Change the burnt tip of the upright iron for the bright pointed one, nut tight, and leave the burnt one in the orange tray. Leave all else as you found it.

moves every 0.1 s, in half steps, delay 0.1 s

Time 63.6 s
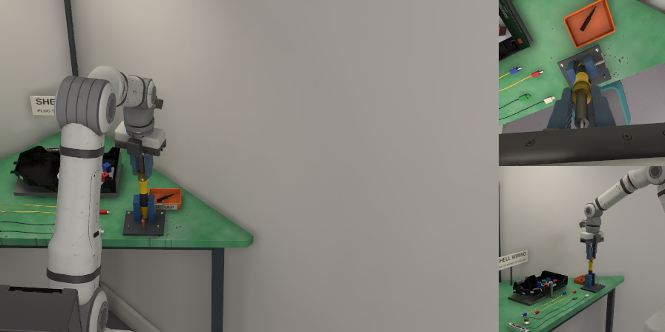C538 R450819640500600501591500459022e436715560

R502500500500620500500
R502500500500620500500
R502500500500620500500
R502500500500620500500
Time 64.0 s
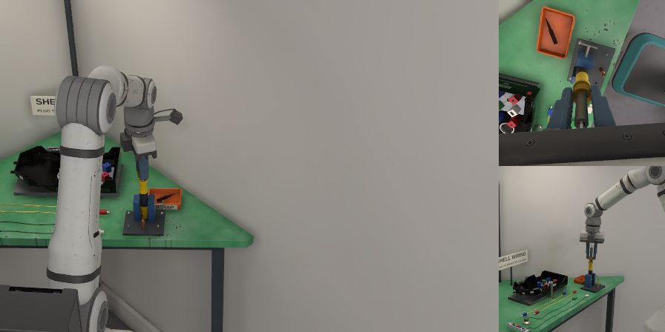C538 R450819641500600501526501403022e436715560

R502500498500622500500
R502500498500622500500
R502500498500620500500
R502500498498620500500
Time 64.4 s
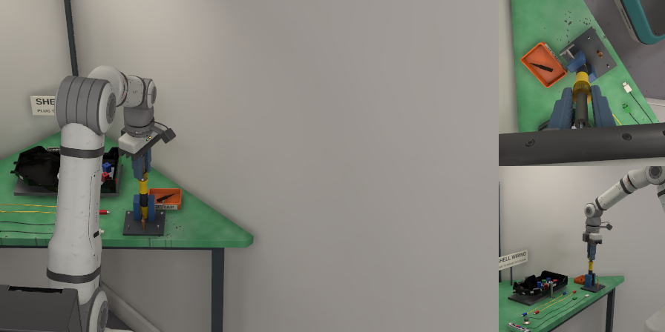C538 R450819641500600501440501420022e436715560

R502500498498620502500
R502500498500604500510
R502500498500522500507
R502500498500432500500
